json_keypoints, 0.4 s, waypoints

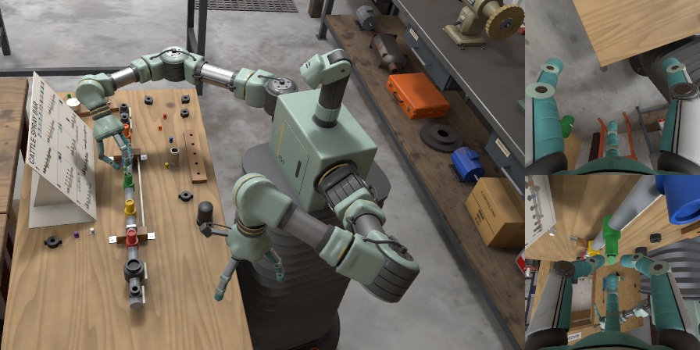R 517 -280 1008, -22 67 -70, -93 6 36, 27, tips 0 -22 147, 19 11 146, -19 11 146. L 380 326 1215, 0 0 -100, 0 -100 0, 142, tips 0 82 147, 71 -41 147, -71 -41 147. Base. Camera 709 892 2154, -36 -61 -70, -91 39 13
{"right": {"points": [544.0, -360.9, 1092.8, 539.3, -281.6, 999.8, 495.1, -278.6, 1016.7], "thumb": [0.0, -21.6, 146.5], "index": [18.7, 10.6, 146.0], "middle": [-19.2, 10.9, 146.3]}, "left": {"points": [380.6, 326.3, 1334.7, 380.5, 245.3, 1214.7, 380.3, 407.4, 1214.7], "thumb": [0.0, 82.0, 146.6], "index": [71.1, -41.0, 146.5], "middle": [-71.1, -41.0, 146.5]}, "base": [0.0, 0.0, 0.000]}

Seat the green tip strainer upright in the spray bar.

{"right": {"points": [542.4, -351.5, 1081.7, 534.9, -272.1, 989.7, 496.4, -269.5, 1004.3], "thumb": [0.0, -18.6, 146.0], "index": [16.2, 9.6, 145.5], "middle": [-16.2, 9.4, 145.8]}, "left": {"points": [380.7, 326.3, 1334.7, 380.5, 245.2, 1214.7, 380.3, 407.3, 1214.7]}, "base": [-0.1, 0.0, 0.000]}
